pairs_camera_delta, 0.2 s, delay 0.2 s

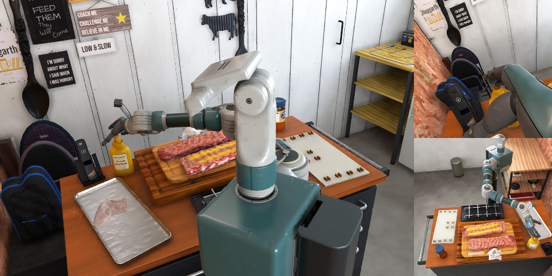R -377 -10 1351, -78 54 31, 1 -49 87, 96, tips 15 -12 123, 21 106 124, 4 107 125, -12 107 122, -28 102 104. Base. Camera 826, -8 -87 -48

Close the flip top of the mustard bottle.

position x=+2 y=-26 z=-27 rotation rx=-0.6 ry=+1.6 rz=+0.4 thumb thumb_x=+0 thumb_y=+0 thumb_z=+0 index index_x=+0 index_y=+0 index_z=+1 middle middle_x=+0 middle_y=+0 middle_z=+0 ring ring_x=-2 ring_y=-2 ring_z=+0 little little_x=-1 little_y=+3 little_z=-2 | base forward=+0 left=+0 turn_left=+0.0
